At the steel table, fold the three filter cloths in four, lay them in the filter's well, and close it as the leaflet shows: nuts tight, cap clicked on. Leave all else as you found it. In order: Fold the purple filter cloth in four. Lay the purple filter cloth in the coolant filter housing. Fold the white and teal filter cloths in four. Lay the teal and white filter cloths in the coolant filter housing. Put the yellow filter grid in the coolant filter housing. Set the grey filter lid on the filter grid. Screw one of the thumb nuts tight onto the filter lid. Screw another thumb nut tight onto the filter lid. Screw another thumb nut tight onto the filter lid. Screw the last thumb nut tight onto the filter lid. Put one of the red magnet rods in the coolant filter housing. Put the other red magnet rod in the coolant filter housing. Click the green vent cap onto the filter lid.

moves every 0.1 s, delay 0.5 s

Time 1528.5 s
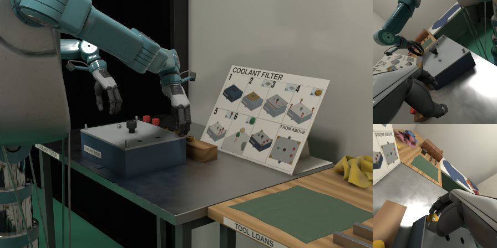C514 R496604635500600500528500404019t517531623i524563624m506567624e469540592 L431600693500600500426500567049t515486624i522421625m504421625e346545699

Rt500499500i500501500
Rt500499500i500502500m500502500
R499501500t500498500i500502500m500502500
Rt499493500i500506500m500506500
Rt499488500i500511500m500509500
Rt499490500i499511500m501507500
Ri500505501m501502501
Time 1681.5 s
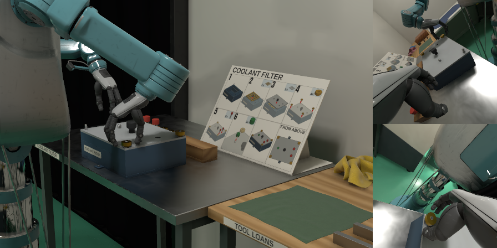C514 R458604605500600501404500471046t515516624i524577625m506578626e489548547 L431600693500600500426500567049t515486624i522421625m504421625e346545699

R501500500499463499500e500474529
R500500500500463499500e498477527
R500500500500463500500e497480523
R500499500500463500500e496479522
R500500500500463500500
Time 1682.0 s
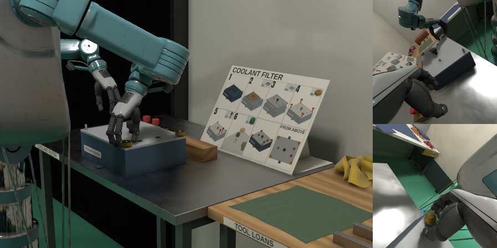C514 R458604605500600501446501416046t515516624i524577625m506578626e489541563 L431600693500600500426500567049t515486624i522421625m504421625e346545699

R500500500500463500500
R499500500500463500500e496490511
R499500500500463500500
R499500500500474500500
R499500501
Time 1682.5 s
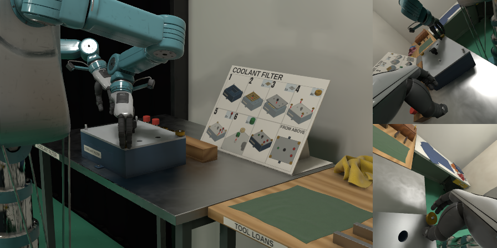C514 R459604605500600501512501401046t515516624i524577625m506578626e488528577 L431600693500600500426500567049t515486624i522421625m504421625e346545699

R500501501500498500500
hold
R500500500
Rt500502500i500499500m500499500
Rt500507500i500493500m500493500
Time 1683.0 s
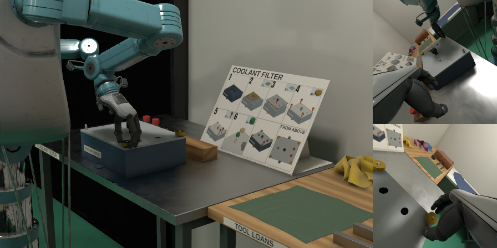C514 R458604605500600501568501427046t515516624i524577625m506578626e486523582 L431600693500600500426500567049t515486624i522421625m504421625e346545699

Rt500512500i500488500m500488500
Rt500511500i500488500m500488500
Rt500504501i500498500m500499500
Rt500506498i499497499m500496498
Rt501517494i499492497m500491495
Rt503528488i498485495m499485493
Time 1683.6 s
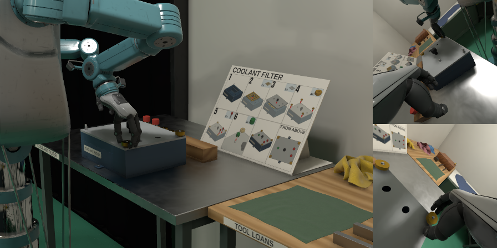C514 R458604605500600501570501428039t515520624i524574625m506574626e486523583 L431600693500600500426500567049t515486624i522421625m504421625e346545699

hold
Rt503527489i498484495m499484494
Rt502522492i498486496m500486496
Rt501517495i498489497m501489497
hold
R500500500500501500500i499490497m500490496
R499500500500506500500t501517495
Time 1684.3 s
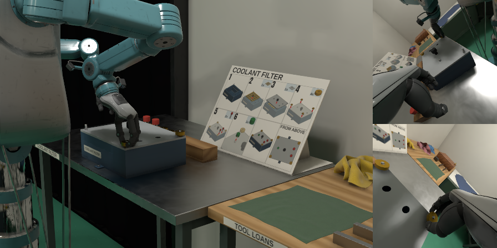C514 R458605605500600501570501428021t516531623i524566625m505567624e486523583 L431600693500600500426500567049t515486624i522421625m504421625e346545699

R499500501500514500500
R500500500500519500500t502518494
R500500500500520500500t503521493i498489497m500488496
R500500500500520500500t503522492i497488496m500488495
R499500501500519500500t503524491i497486496m500486495
R500500501500519500500
R500500501500520500500t503526490i498484495m499484494
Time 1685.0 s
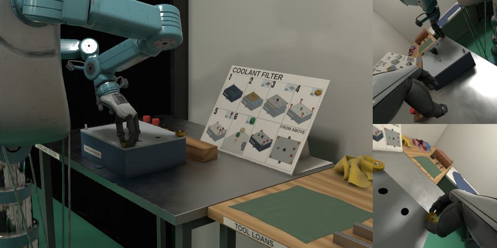C514 R458604605500600500562500422021t515530624i524565625m506567625e486524582 L431600693500600500426500567049t515486624i522421625m504421625e346545699

R499500500500520500500t503527490
R499500500501520500500
R500500501501520501500t503525490i497485495m500486494
R500500501500519501500t503524492i497486496m500487495e503501493
R499500501500519500500t503522492i497487496
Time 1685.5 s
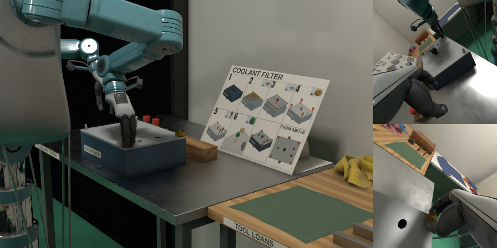C514 R459604605500600500534500406021t515530623i524566625m506567625e487527579 L431600693500600500426500567049t515486624i522421625m504421625e346545699

R499500501500520500500m500488495
R500500501500520500500t502521493i498487496
R500500501501520500500t501520493
R500500501501520500500
R500500501500520500500t501519494m500489496
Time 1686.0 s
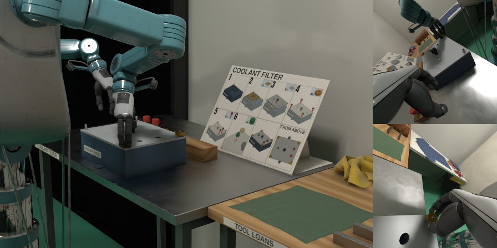C514 R459604605500600500494500400021t515530624i524565625m506566625e489529575 L431600693500600500426500567049t515486624i522421625m504421625e346545699

R500500501500519500500e505500489
R500500501501519500500i497488496
R500500501501520500500
R500500501500520501500
R500500501500520501500t501521493i498487496m500488496
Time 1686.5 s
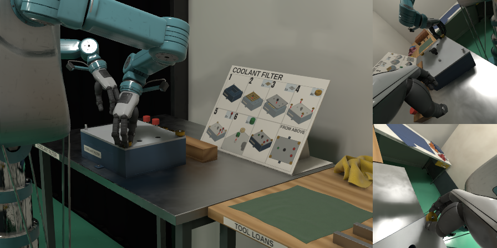C514 R459604605500600500458500409021t516530624i525565625m506566625e491531570 L431600693500600500426500567049t515486624i522421625m504421625e346545699

R500500501501520500500
R500500501501520500500
R500500501500519500500e504498486
R500500501500519500500
R500500501500520500500
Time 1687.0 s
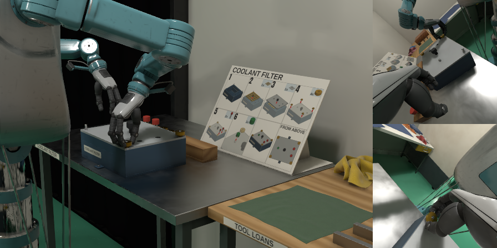C514 R459604605500600500429500430021t516529624i524565625m506566625e494532563 L431600693500600500426500567049t515486624i522421625m504421625e346545699

R500500501501520500500
R500500501501520500500
R500500501500520500500
R500500501500520500500
R500500501501519500500
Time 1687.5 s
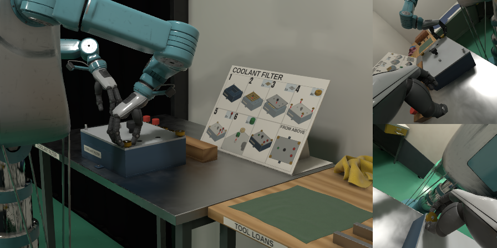C514 R459604605500600500409500460021t516529624i524565625m507566626e496532555 L431600693500600500426500567049t515486624i522421625m504421625e346545699

R500500501501519500500t501520494i498488497m499489496e502497483
R500500501500520500500
R500500501500520500500
R500500501501520500500t501519494i498489497m500490496
R500500501501520500500t501518494i498490497m500491496
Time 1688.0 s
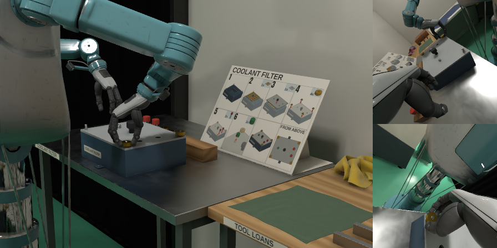C514 R459604605500600500400500496021t516529624i524565625m507565625e497533545 L431600693500600500426500567049t515486624i522421625m504421625e346545699

R501500501500520500500
R501500501500519500500t500517495i498491497
R500500501501513500500t501518495
R500500501501506500500t501519494
hold
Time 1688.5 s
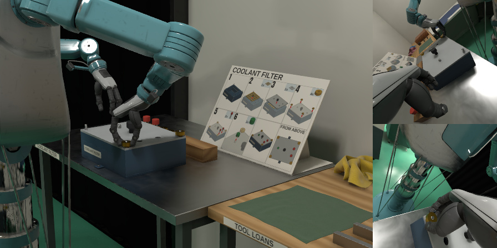C514 R459604604500600500405500532021t516528624i524564626m506565625e497532535 L431600693500600500426500567049t515486624i522421625m504421625e346545699

hold
hold
hold
Rt501520494i498490497
hold
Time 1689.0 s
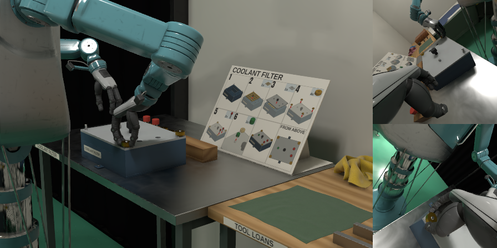C514 R459604604500600500417499555022t516528624i524564625m506565625e497532529 L431600693500600500426500567049t515486624i522421625m504421625e346545699

R501500501500502499500
R502500501500509499500
R503500501500515500500e500496491
R503500501501518500500
R502500501501519500500
R502500500500520499500
R502500500500518499500
R502500501501511500500
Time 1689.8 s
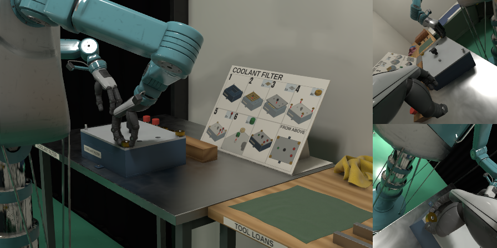C514 R459604604500600500421500561021t516528624i524564625m507565625e497532528 L431600693500600500426500567049t515486624i522421625m504421625e346545699

hold
R502500501500501499500
hold
hold
R502500500500508500500
